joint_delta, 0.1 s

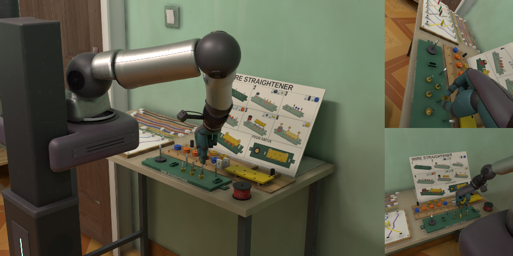R joints 69 77 60 114 -62 25 -41, 448 -17 60, 0 0 -100, 49 87 0, 2, tips 15 35 125, 16 59 126, 6 44 68, -10 41 60, -22 40 56. Torso joints 767. Base. Camera -634 -1068 632, 67 68 -30, 71 -70 0

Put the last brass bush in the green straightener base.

R496506493496496495498498t501507498i502494498m500500500r500500500l501500501 B500500500
